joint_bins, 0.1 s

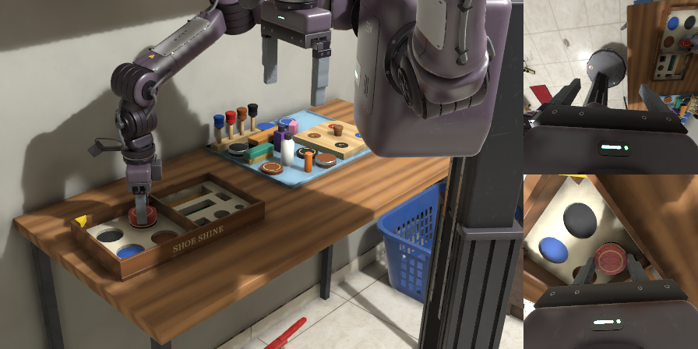R joints 87 23 -112 70 -67 5 135, 558 -150 46, 1 0 -100, 6 -100 0, 58. L joints 163 43 -106 136 -75 61 -144, 271 131 418, 0 0 -100, 52 -85 0, 110. Torso joints 762. Base. Camera 366 1067 734, -5 -89 -44, -100 5 1

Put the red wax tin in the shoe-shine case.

127 128 128 127 129 128 127 113 128 128 128 128 128 128 128 255 128 128 128 128
